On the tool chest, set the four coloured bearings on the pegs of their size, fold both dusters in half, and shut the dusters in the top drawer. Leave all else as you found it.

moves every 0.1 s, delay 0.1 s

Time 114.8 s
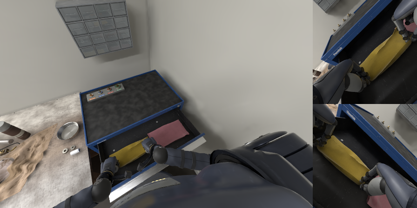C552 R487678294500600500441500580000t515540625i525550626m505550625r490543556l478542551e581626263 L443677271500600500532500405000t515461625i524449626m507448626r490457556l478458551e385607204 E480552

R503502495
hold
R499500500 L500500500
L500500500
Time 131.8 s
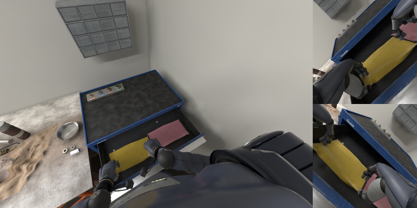C552 R491665290499600500441499580033t515523625i524571626m506571625r490540566l479539559e586624260 L446666265499600506531506405026t515474624i524433625m506432625r490460566l479461559e386606198 E480552

R509462522 L504475496516505505500
R509464522 L508480491517505505500
R507471517e501494520 L511484487518505505500
R505481511 L514486484518504504500
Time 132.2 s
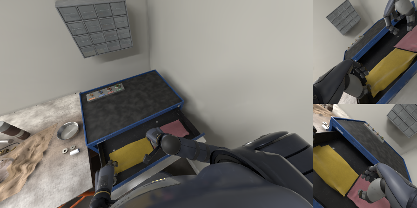C552 R495649299499600500441499580033t515523625i524571626m506571625r490540566l479539559e588622267 L448655264492595530522531408026t515474624i524433625m506432625r490460566l478461559e384603193 E480552

R502491506 L517490478516504503500
R501497502 L519494471515504503500
L523498461513504503500e512504483
R500500499 L526502453511503502500e515506483
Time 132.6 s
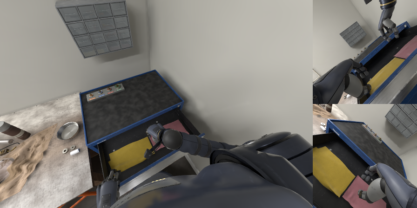C552 R496645301500600500441500580033t515523625i524571626m506571625r490540566l479539559e588621271 L455651254490585552515553416026t515474624i524433625m506432625r490460566l478461559e388603185 E480552

L525506453509503501500e518507483
L523510458508503501500e518508486
L517519470505502501500
L510527483
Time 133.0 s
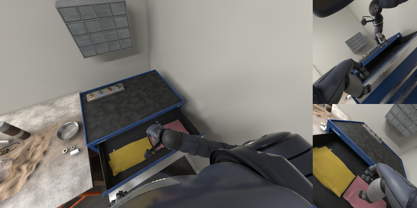C552 R496645301500600500441500580033t515523625i524571626m506571625r490540566l479539559e588621271 L465653236491577563511564424026t515474624i524433625m506432625r490460566l478461559e395605179 E480552

L504525492500500500500
L501518496
L501510498
hold
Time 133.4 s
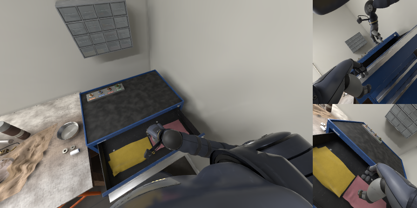C552 R496645301500600500441500580033t515523625i524571626m506571625r490540566l479539559e588621271 L467663232491576564511564424026t515474624i524433625m506432625r490460566l478461559e400609178 E480552

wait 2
Rt500499500i500502500m500499500
Rt500492502i498511502m499492496
Rt500479501i497523501m499478479
Rt500472499i494526499m500473459
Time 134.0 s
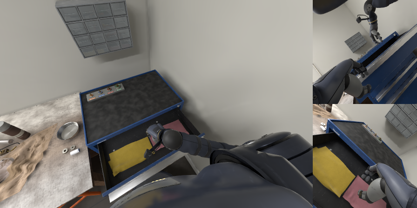C552 R496645301500600500441500580036t515521625i524574626m506569624r490540566l479539559e588621271 L467663232491577564511564424026t515474624i524433625m506432625r490460566l478461559e400609178 E480552

Rt500474497i493522497m500482459
Rt500483497i495514497m500494474
Ri497507498m501500488
hold
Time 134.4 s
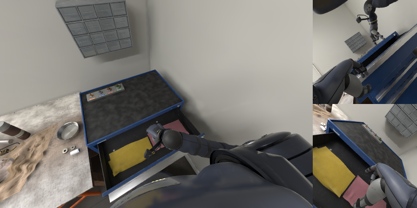C552 R496645301500600500441500580068t515491624i516603625m506543580r490540566l479539559e588621271 L467663232491577563511564424026t515474624i524433625m506432625r490460566l478461559e400609178 E480552

hold
R493501496t500513501i499492501m500500499
R484501492499500501500t500516501i499489501
R472502486498499502500t500515501i500488501
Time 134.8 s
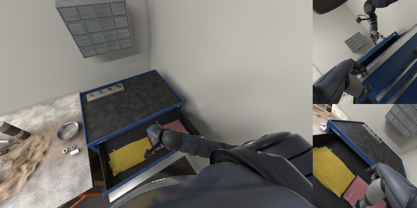C552 R495646301500600500441500580068t515490624i515604624m506543575r490540566l479539559e586622271 L467663232491577563510564424026t515474624i524433625m506432625r490460566l478461559e400609178 E480552

R462503481497499503500t500503501i500496501 L499500500
R457504478497500504500t501513500i501484501m500500498r500500499l500500499
R456504477498500504500t500503500i500498500m500500499r500500501l500500501
R456504476498499504500t501514499i501488500m500500498r500500499l500500499e461510491
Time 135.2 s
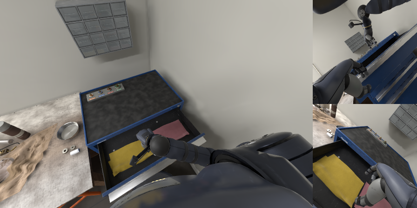C552 R480647293495600496440500580047t515505625i515591626m506543574r490540565l479539559e572628267 L467663232491577563511564424026t515474624i524433625m506432625r490460566l478461559e400609178 E480552

R456505477497499504500t500496499i500503499m500500501r500500501l501500501e462507492
R457507478497500504500e464505489
R457510478497500504500
R458515478497499504500
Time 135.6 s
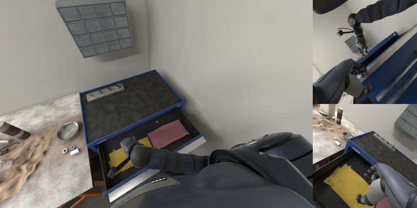C552 R460649283490599492439500580040t516509624i515586626m506543574r490540566l479539560e555632263 L467663232491577563510564424026t515474624i524433625m506432625r490460566l478461559e400609178 E480552

R460520479497499504500
R466523481498500504500
R472525484498500503500e484498500
R480526489e490498511
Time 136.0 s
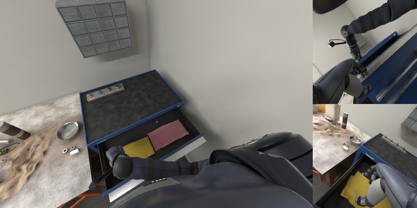C552 R443657274485598489439500579044t515506624i515587625m506543574r490540566l479539560e543632257 L467663232491577563511564424026t515474624i524433625m506432625r490460566l478461559e400609178 E480552

R488526495e495498509
R494521497e499499505
R497514498e500499506
Re501500505
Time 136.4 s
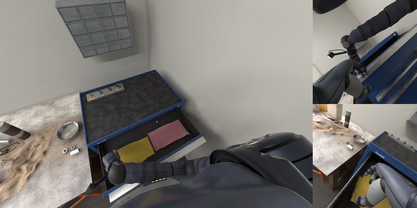C552 R436668271484598487439500579044t515506624i515588625m506543574r490540566l479539560e540631260 L467663232491577563511564424026t515474624i524433625m506432625r490460566l478461559e400609178 E480552

R500502500
hold
hold
R500500501t500506500i500495500
R499500501499499501500t500514500i500487500
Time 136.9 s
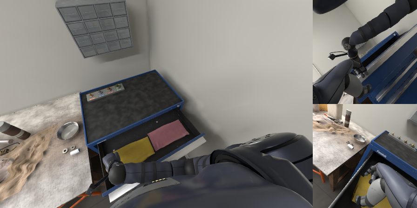C552 R436670271484598487439500579044t515507624i515587625m506543574r490540566l479539560e540631262 L467663232491577564511564424026t515474624i524433625m506432625r490460566l478461559e400609178 E480552

R498501502499498501500
R497502504499497500500t500511500i500488500
R496502504499497500500t500501500i500497500
R496502504499497500500t501510499i501488498m500500498r500500498l500500498
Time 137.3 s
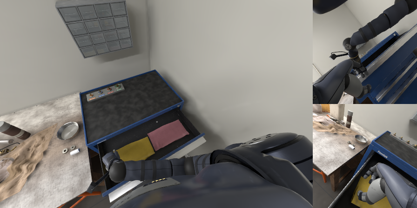C552 R435670272484598485436501577023t515521624i515573625m506543574r490540566l479539560e540631263 L467663232491577564510564424026t515474624i524433625m506432625r490460566l478461559e400609178 E480552

R496502504499497500500t500501500i500498500m500501500r501500500l500500499
R496502504499496501500t499502500m500500501r500500501
R496502503499496501500t500507499i500493499m500500499r500500499
R497503503499497500500t499500500i499501500m500500501r499500500l500500501
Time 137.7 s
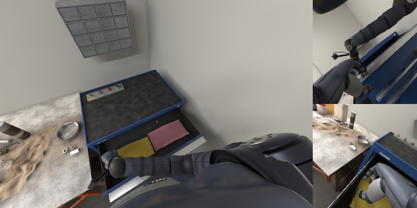C552 R433671273484597483432501573018t515524624i516570625m506544574r490540566l479539559e539630266 L467663232491577564511564424026t515474624i524433625m506432625r490460566l478461559e400609178 E480552

R498508503499498500500t500506499i500494499m500500499r500500499l500501500
R499513502499499500500t499496501i499505501m500500501r500500501l500500501
R500516501t500496501
R500516500
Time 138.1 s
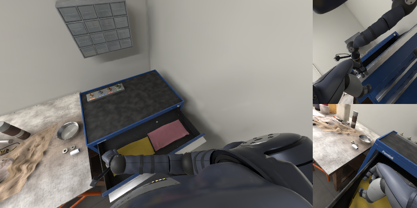C552 R432675274485597481430503572014t515527624i515567625m506543574r490540566l479539559e538630267 L467663232491577563511564424026t515474624i524433625m506432625r490460566l478461559e400609178 E480552

R500512500
R500506500
R500502500
hold
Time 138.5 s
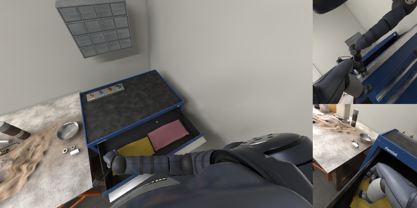C552 R432680274484597481430502572018t515523624i515570625m506543574r490540566l478539560e538630267 L467663232491577564510564424026t515474624i524433625m506432625r490460566l478461559e400609178 E480552

Ri500501500
hold
Rt500497500i500505500
R500501499t500487500i500515500
R501501499t500476499i500526499
R502501499t501466498i501536497
R502501499t501477499i502536493
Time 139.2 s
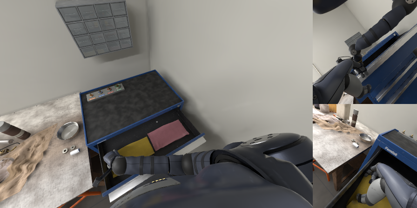C552 R432680274484597482430502572044t515507624i515588625m506543574r490540566l478539560e538630267 L467663232491577564510564424026t515474624i524433625m506432625r490460566l478461559e400609178 E480552

R502501498t500488499i502525491
R502500498i500502500
R502500498t499501500i498489504
R503500498t500501500i499489504
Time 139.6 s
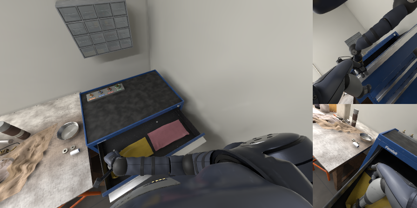C552 R433680273484597481430503572074t515489623i517612621m506543574r490540566l478539560e539630266 L467663232491577564511564424026t515474624i524433625m506432625r490460566l478461559e400609178 E480552

R503500498i499495502
R502500498
R502500498
R502500498
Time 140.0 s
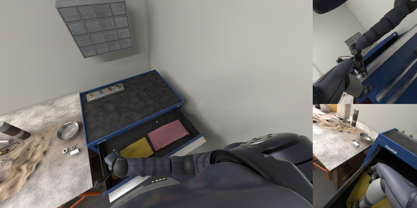C552 R434680272484597481430503572068t515490623i515603625m506543574r490540566l478539560e540631265 L467663232491577563511564424026t515474624i524433625m506432625r490460566l478461559e400609178 E480552

R502499498500499501500
R502499498
R503500498500500500500
hold
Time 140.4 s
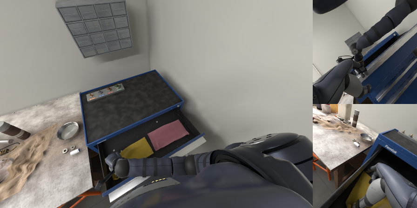C552 R435680271484597481430502571069t515490623i515604624m506543574r490540566l478539560e541631265 L467663232491577564510564424026t515474624i524433625m506432625r490460566l478461559e400609178 E480552

R502500498
R502500498
R503500498e503500502
R503500498e503500502
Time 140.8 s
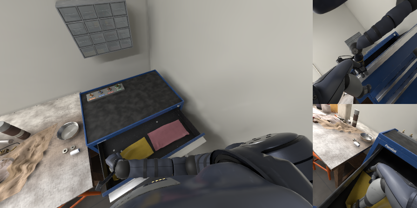C552 R436680271484597481430502571069t515490623i515604624m506543574r490540566l478539560e542631264 L467663232491577564511564424026t515474624i524433625m506432625r490460566l478461559e400609178 E480552

R502500498501500500500e503500500
R502500497
R502500498
R502500499
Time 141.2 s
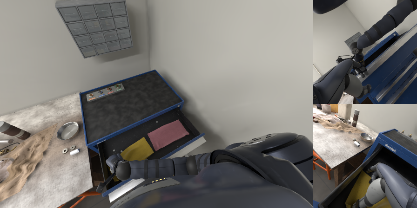C552 R437680270484597482430502571069t515490623i515604624m506543574r490540566l478539560e543631265 L467663232491577563511564424026t515474624i524433625m506432625r490460566l478461559e400609178 E480552

R502500499
hold
R501500499500500501500
hold
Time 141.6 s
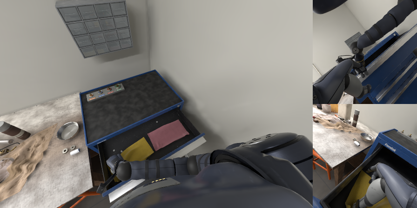C552 R437680269484597482430501571069t515490623i515604624m506543574r490540566l478539560e544631264 L467663232491577563510564424026t515474624i524433625m506432625r490460566l478461559e400609178 E480552

R500500500
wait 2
R499500501500501500500
R498500501500503500500
R497500501500504500500
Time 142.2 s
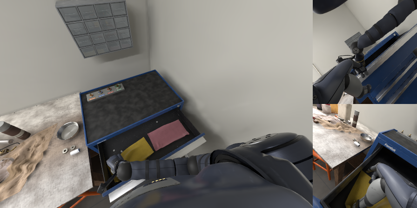C552 R437680269483597482430501572069t515490623i515604624m506543574r490540566l478539560e544631264 L467663232491577563511564424026t515474624i524433625m506432625r490460566l478461559e400609178 E480552

R496500502500505500500
R496499502500505500500
R497497502500505500500
R499492502
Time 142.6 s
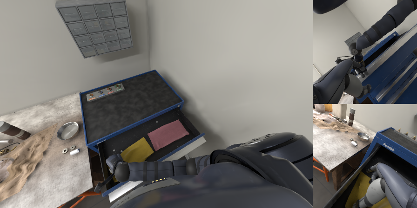C552 R436680270482597483435501576069t515490623i515604624m506543574r490540566l478539560e542631262 L467663232491577564511564424026t515474624i524433625m506432625r490460566l478461559e400609178 E480552

R501486503
R502479505
R504475506
R504477506
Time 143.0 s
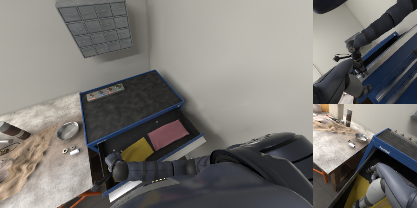C552 R436674272481597484437501578069t515490623i515604624m506543574r490540566l478539560e542631262 L467663232491577564511564424026t515474624i524433625m506432625r490460566l478461559e400609178 E480552

R503482505e500499506
R501490503500501500500e499499505
hold
hold
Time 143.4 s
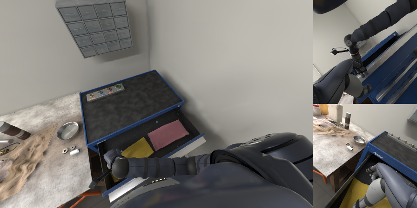C552 R437666274481597484438501578069t515490623i515604624m506543574r490540566l478539560e542631264 L467663232491577564510564424026t515474624i524433625m506432625r490460566l478461559e400609178 E480552

hold
R504492502501500499500t500512501i500492501
R508482505503500497500t500516501i500488501
R515472510504501496500i500487500
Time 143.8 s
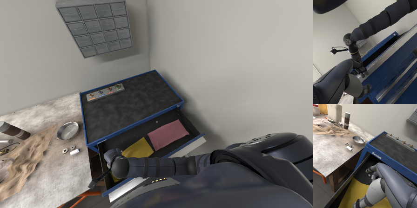C552 R438664274482597485438501578060t515496624i515599625m506543574r490540566l478539560e542631264 L467663232491577564511564424026t515474624i524433625m506432625r490460566l478461559e400609178 E480552

R522466514505501494500t500510500i500489500
R531468517506501493500i500495500
R538475519506501493500e516499515
R543481520505501493500t500508500i500494500m500500499r500500499l500500499e523498517
